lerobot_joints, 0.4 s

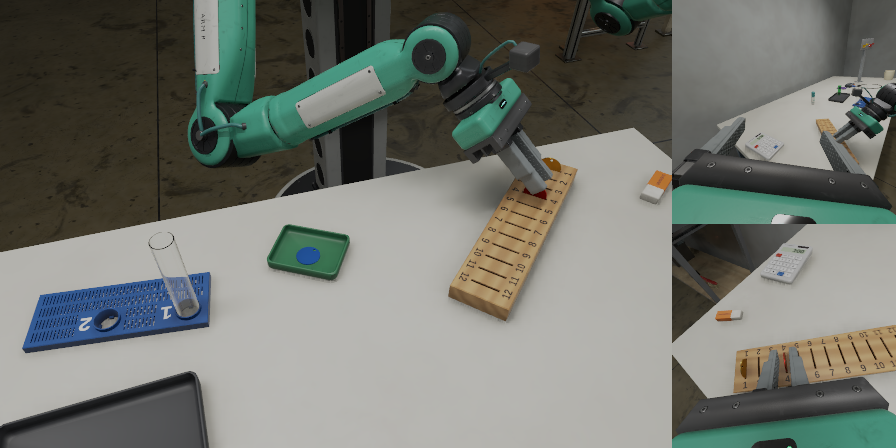R joints 28 17 -40 115 -156 76 14, 593 -12 53, 59 44 -68, 60 -80 0, 15. L joints 17 37 3 115 90 -55 130, 608 261 241, 62 -78 -10, -77 -58 -27, 110. Torso joints 585. Camera 998 -418 485, -68 22 -69, 35 94 -4
{"right_j1.pos": 28.1, "right_j2.pos": 17.0, "right_j3.pos": -39.6, "right_j4.pos": 114.9, "right_j5.pos": -155.9, "right_j6.pos": 76.3, "right_j7.pos": 14.0, "right_grip.pos": 14, "left_j1.pos": 17.3, "left_j2.pos": 36.6, "left_j3.pos": 3.2, "left_j4.pos": 115.2, "left_j5.pos": 89.5, "left_j6.pos": -55.0, "left_j7.pos": 130.4, "left_grip.pos": 100, "t1.pos": 584.5}

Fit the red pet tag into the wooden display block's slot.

{"right_j1.pos": 27.2, "right_j2.pos": 17.2, "right_j3.pos": -40.0, "right_j4.pos": 114.2, "right_j5.pos": -156.5, "right_j6.pos": 74.8, "right_j7.pos": 13.8, "right_grip.pos": 14, "left_j1.pos": 17.3, "left_j2.pos": 36.6, "left_j3.pos": 3.2, "left_j4.pos": 115.2, "left_j5.pos": 89.5, "left_j6.pos": -55.0, "left_j7.pos": 130.4, "left_grip.pos": 100, "t1.pos": 584.6}
